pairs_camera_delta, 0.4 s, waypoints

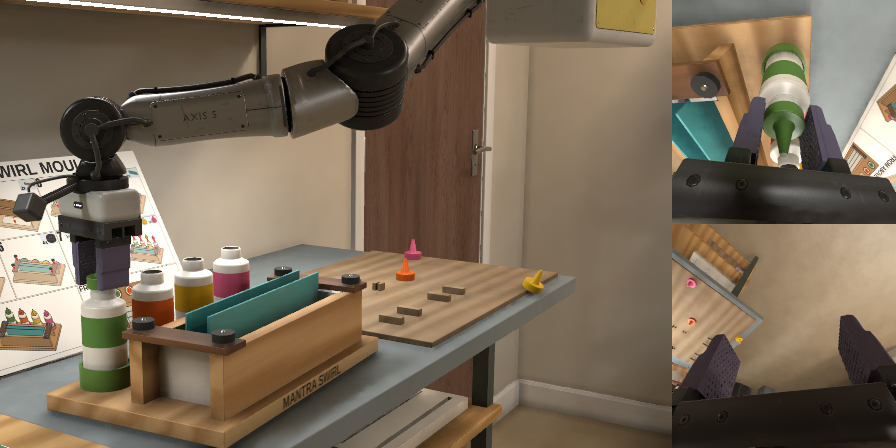R 505 -480 2019, 0 99 16, 92 -6 38, 94. L -276 61 1057, 0 99 16, -74 -11 66, 35. Base. Camera 388, 0 -99 -16

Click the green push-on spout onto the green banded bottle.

R: position x=+0 y=+0 z=+0 | L: position x=+0 y=+6 z=+1 rotation rx=-0.1 ry=+0.1 rz=+0.0 grip=-8 | base forward=+0 left=+0 turn_left=+0.0
